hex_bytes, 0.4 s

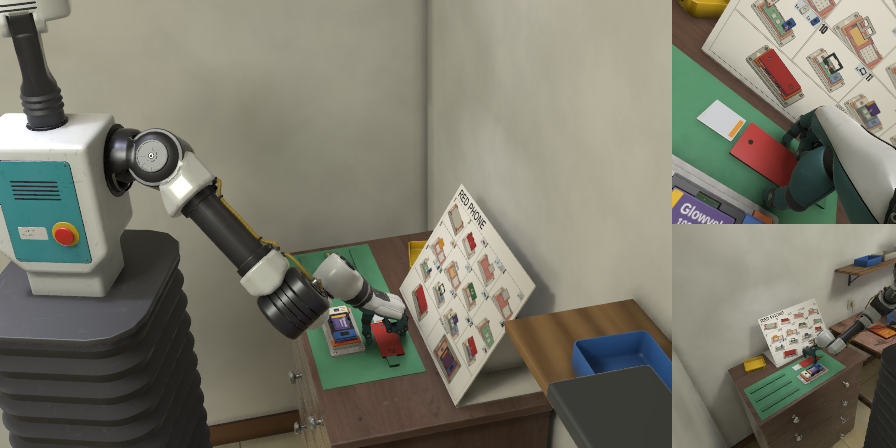R 47 1180 1513, 2 100 1, 97 -2 26, 41, tips 14 7 124, 15 83 125, 6 44 74, -10 41 65, -21 38 59. Base. Camera 1196, -3 51 86, 100 5 0

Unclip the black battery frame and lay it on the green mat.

9176D96458057FB82D97281282D8038008008008008008008017F380C7FB80C80A800800800
